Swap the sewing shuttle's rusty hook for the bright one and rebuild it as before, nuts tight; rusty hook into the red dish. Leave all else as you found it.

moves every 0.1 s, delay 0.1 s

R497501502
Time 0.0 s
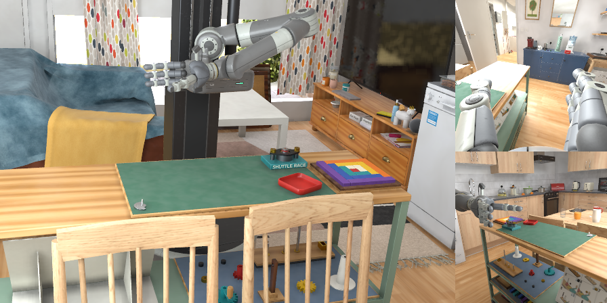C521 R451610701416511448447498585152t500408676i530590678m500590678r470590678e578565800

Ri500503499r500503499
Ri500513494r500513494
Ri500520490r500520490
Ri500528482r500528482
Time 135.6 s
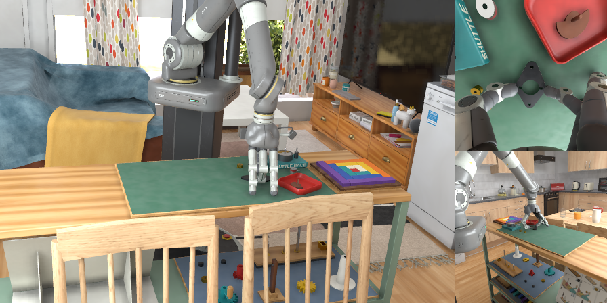C521 R533662628500600500506500400048t500463660i530616665m500534660r470613666e503525700

R498496501
R499492502t500509496i500499501m500486495r500497503
R501489504
R507484513500498500500t500510496i500501499m500484494r500496503
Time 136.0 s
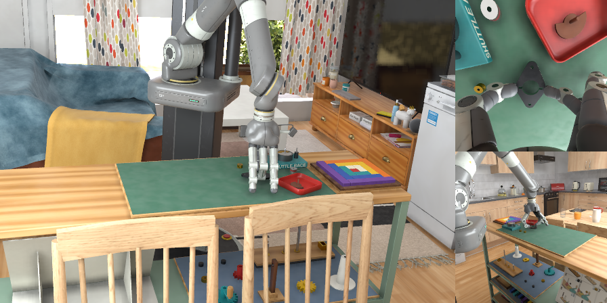C521 R533659628500600500507500400048t500463659i530614666m500534660r470610668e503524701

R514480522500495500500
R521478532500493500500t500511495i500499501m500482493
R526478539500491500500t500512495i500496502r500497501
R528483542500490500500
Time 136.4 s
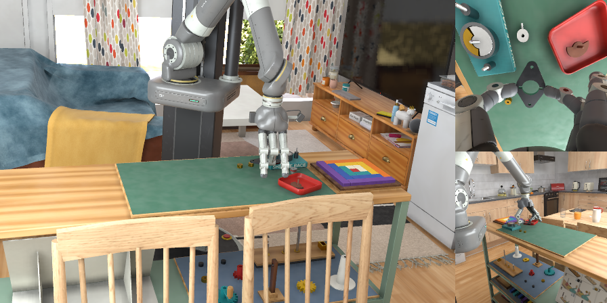C521 R541650640500600499515499401048t500463659i530614666m500534660r470606671e502518710

R528488542501490500500t500513495i500496503m500480492r500497502
R524494537501492500500i500493504r500497502
R520497530500493500500t500514494m500479491r500497502
R513500521500495500500i500497502m500478491r500497502
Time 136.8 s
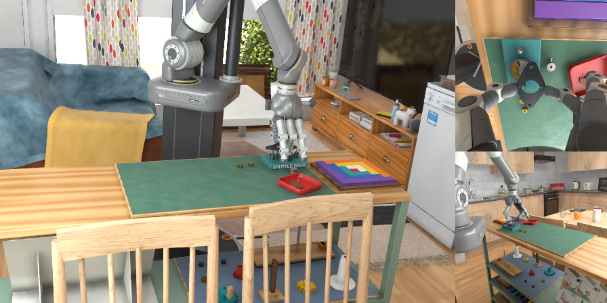C521 R552646655500600499527499404048t500463660i530610669m500534660r470603672e501512721

R508500512501497500500t500515493i500496502m500477490r500497501
R502501506t500516493i500495502r500497501
R499502502i500496502m500476489r500497501
R498502500t500517493i500495502m500475489r500497501
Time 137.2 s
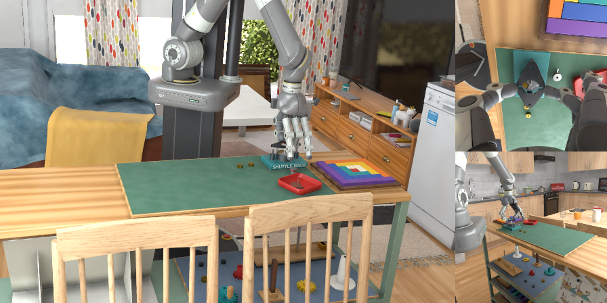C521 R556646662500600500532500405048t500463660i530601673m500534660r470598674e501512723

Ri500495502
hold
R499500501i500497502r500498501
hold
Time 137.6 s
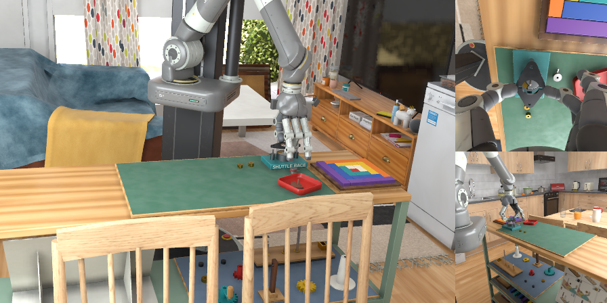C521 R556646661500600500532500405048t500463660i530597675m500534660r470596675e502512723

hold
R499502501
R499503501501500501500
R498503501
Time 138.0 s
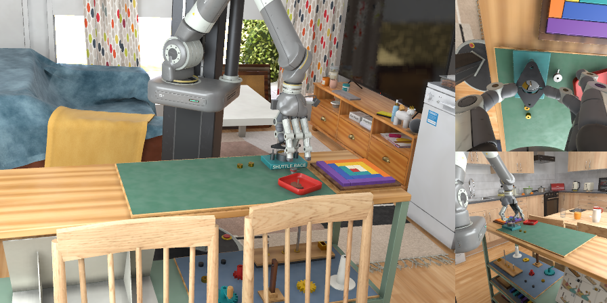C521 R556647662500600500532500405048t500463660i530595676m500534660r470595676e502512723

R498503500
R498504501
R499504501
R499504500
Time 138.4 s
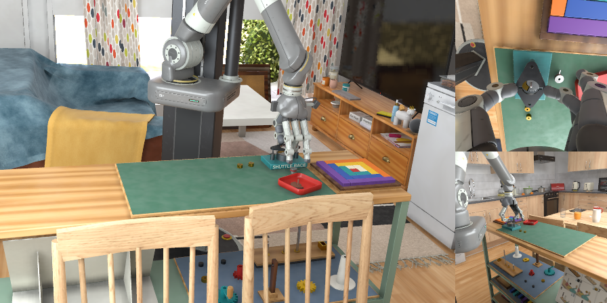C521 R556648662499600501532501405048t500463660i530595676m500534660r470595676e503513722

R499504500
R499505501
R499504501e522516494
R499504501
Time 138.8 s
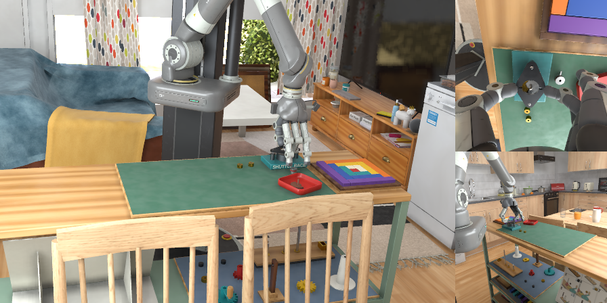C521 R556650662499600501532501405048t500463660i530595676m500534660r470595676e504514721

R499504501
R499503501
R499502500
hold
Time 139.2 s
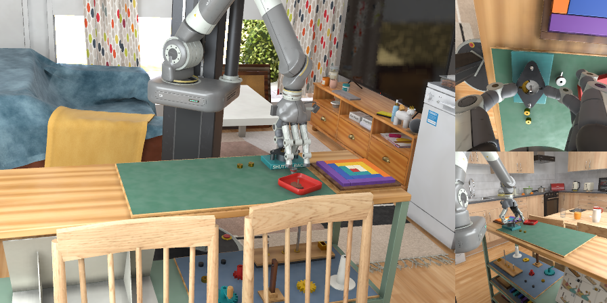C521 R556652662499600501532501405048t500463660i530595676m500534660r470595676e505514721

R499501501
hold
hold
Rt500513495i500499500m500481493
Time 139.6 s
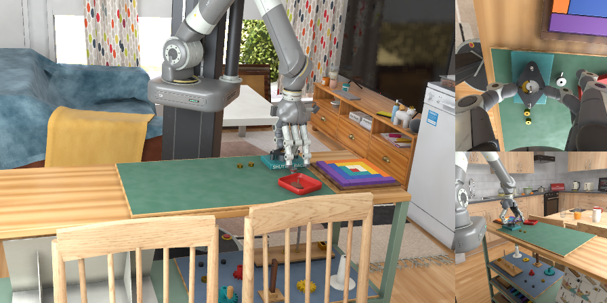C521 R556652662499600501532501405048t500463660i530595676m500534660r470595676e505515721

R499499501t500505498i500499500m500493498
Rt500499501i500501500m500501500
R499498500t500498502i500501500m500502501
Rt500496506m500504503
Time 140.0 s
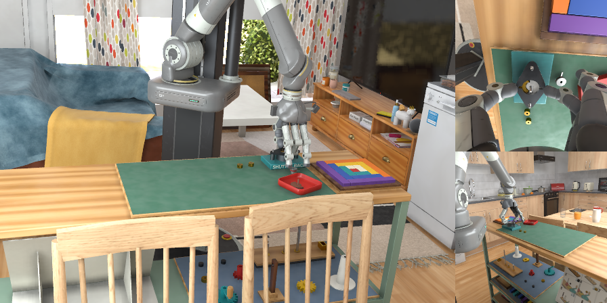C521 R556652662499600501532501405048t500463660i530595676m500534661r470595676e505515721

R498498500i500508496m500505506r500509496
R498496501t500499502i500516491r500519490
R497494500t500503497i500528481m500495496r500529481
R492490499500498500500t500515493m500487495
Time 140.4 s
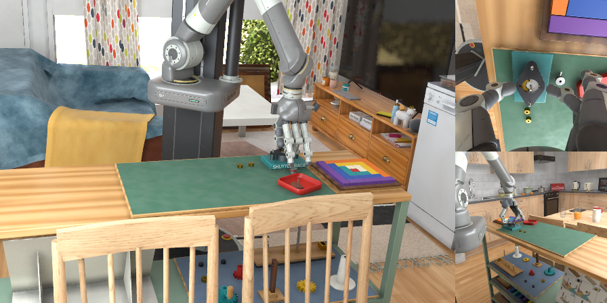C521 R556650662499600501532501405056t500459665i530606671m500539666r470607670e504514722

R485488496500494500500m500488495
R471492491499488500500t500510495m500491498
R458498488499482499500t500503497m500494499
R450507485500479499500m500495500
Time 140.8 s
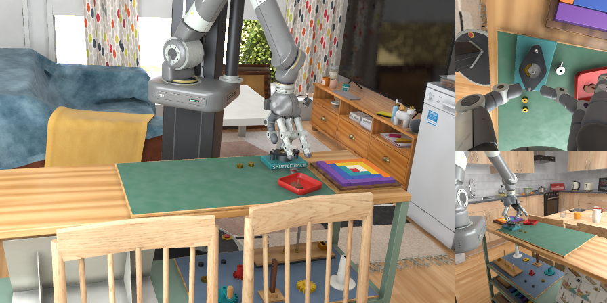C521 R547646659499600500545500411030t500472658i530624657m500526660r470625657e499511722

R447515484500478499500t500502500m500495500
R452519485500480500500t500503500m500499499
R459517487499483500500t500508498i500497503m500493496r500496504
R471512492499488500500t500504500i500500499m500498500r500500501
